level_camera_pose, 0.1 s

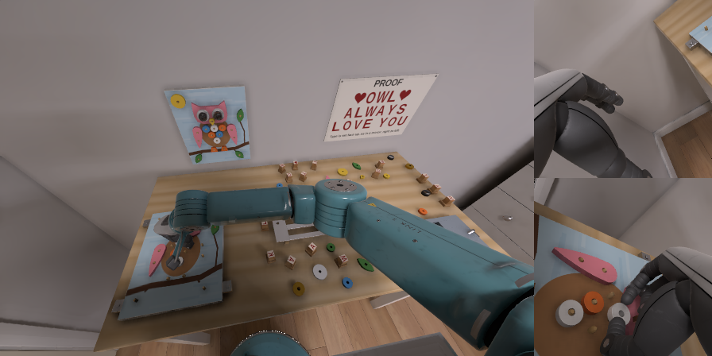R -244 487 219, 0 100 0, -93 0 37, 10, tips 17 29 107, 18 63 108, 6 45 65. L -492 353 44, 0 100 0, 32 0 -95, 96, tips 15 12 123, 21 -106 124, 4 -106 125. Base. Head -9 46. Camera 520, 0 72 70, 100 0 0
R439622305500600500407500537010t500500500i500500500m500500500 L377588261500600500532500405096t500500500i500500500m500500500 B500500500 E500500

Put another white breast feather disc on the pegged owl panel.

R439622305500600500407500537006t499502498i501495498 E499500
